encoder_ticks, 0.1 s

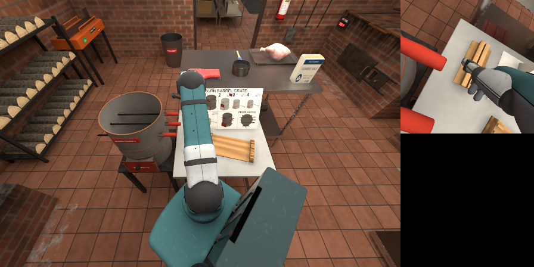R joints 45 57 75 48 24, 480 -384 879, -22 56 -80, 29 -75 -60, 0, tips 64 95 80, 23 80 105, 5 84 111. Torso joints 686. Base. Head -53 53. Camera -15 113 1630, 37 -48 -79, -79 -61 0
2562,2695,2904,2593,2319,0,64,95,80,23,80,105,5,84,111,686,0,0,2048,1449,2645

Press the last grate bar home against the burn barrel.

2587,2644,2953,2598,2292,0,64,96,80,23,80,105,5,84,111,686,0,0,2048,1450,2646
